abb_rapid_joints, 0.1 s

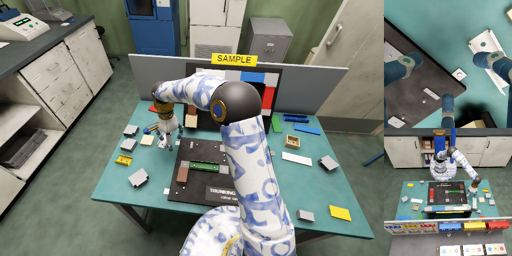R joints -24 40 21 85 -13 62 34, 461 313 936, -7 -3 -100, 97 23 -8, 69, tips 0 -43 146, 37 21 146, -37 21 147. Torso joints 531. Base. Camera 17 161 1552, 65 8 -76, 12 -99 0
MoveAbsJ [-23.6,39.7,20.7,85.0,-13.4,62.2,33.9], vmax, fine, tool0;
g_MoveTo 69.4;
Set_thumb [0.0,-42.7,146.5];
Set_index [37.0,21.3,146.5];
Set_middle [-37.2,21.2,146.9];
Set_torso [530.8];
Set_base [0.0,0.0,0.0];

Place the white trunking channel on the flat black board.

MoveAbsJ [-25.2,45.9,20.3,74.0,-16.3,64.6,29.0], vmax, fine, tool0;
g_MoveTo 69.7;
Set_thumb [0.0,-42.8,146.5];
Set_index [36.9,21.1,146.5];
Set_middle [-37.1,21.1,147.0];
